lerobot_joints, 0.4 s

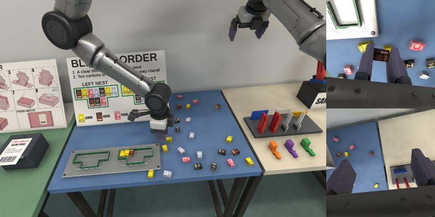R joints -24 3 -23 138 -15 -94 17, 269 -135 324, 37 0 -93, 0 -100 0, 94. L joints 18 40 -116 99 0 -56 5, 35 217 55, 0 0 -100, 97 -25 0, 25. Torso joints 672. Base. Camera -456 207 576, 78 0 -63, -6 -100 -6
{"right_j1.pos": -24.0, "right_j2.pos": 2.7, "right_j3.pos": -23.1, "right_j4.pos": 138.1, "right_j5.pos": -14.7, "right_j6.pos": -93.9, "right_j7.pos": 17.2, "right_grip.pos": 100, "left_j1.pos": 17.7, "left_j2.pos": 40.1, "left_j3.pos": -116.3, "left_j4.pos": 99.3, "left_j5.pos": 0.0, "left_j6.pos": -56.2, "left_j7.pos": 5.5, "left_grip.pos": 26, "t1.pos": 671.7, "forward.pos": 0.0, "left.pos": 0.0, "turn_left.pos": 0.0}

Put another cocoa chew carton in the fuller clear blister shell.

{"right_j1.pos": -23.9, "right_j2.pos": 2.7, "right_j3.pos": -23.1, "right_j4.pos": 138.2, "right_j5.pos": -14.7, "right_j6.pos": -94.1, "right_j7.pos": 17.2, "right_grip.pos": 100, "left_j1.pos": 12.5, "left_j2.pos": 49.2, "left_j3.pos": -114.5, "left_j4.pos": 97.8, "left_j5.pos": -8.6, "left_j6.pos": -48.2, "left_j7.pos": 17.5, "left_grip.pos": 21, "t1.pos": 671.2, "forward.pos": 0.0, "left.pos": 0.0, "turn_left.pos": 0.0}
